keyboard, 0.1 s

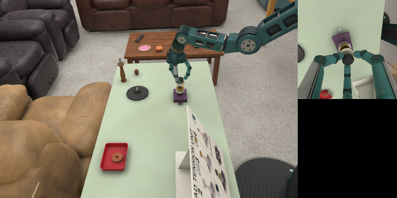R 103 723 998, 14 98 -15, 65 -21 -73, 33, tips 0 -20 153, 24 14 153, -23 13 152. Base. Camera 844, -5 65 76, 100 7 0

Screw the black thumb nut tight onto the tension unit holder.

> e12 x20 thumb 0 3 -2 index -4 -3 -2 middle 5 -3 -2
